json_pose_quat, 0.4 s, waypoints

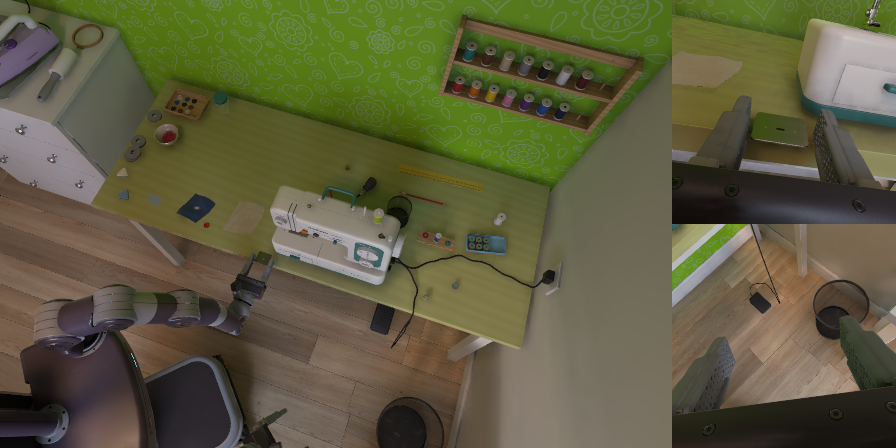R 461 -273 202, 70 10 -71, 14 -99 0, 94. L 562 256 16, 71 70 -3, 70 -71 0, 57. Base. Camera 574 -309 1464, 17 36 -92, 90 -43 -1
{"right": {"position": [0.461, -0.273, 0.202], "rotation": [0.029, -0.922, -0.065, -0.380], "gripper": 0.094}, "left": {"position": [0.562, 0.256, 0.016], "rotation": [0.264, -0.664, -0.273, -0.644], "gripper": 0.057}, "base": [0.000, 0.000, 0.000]}

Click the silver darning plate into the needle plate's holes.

{"left": {"position": [0.563, 0.256, 0.017], "rotation": [0.266, -0.663, -0.276, -0.643], "gripper": 0.052}}
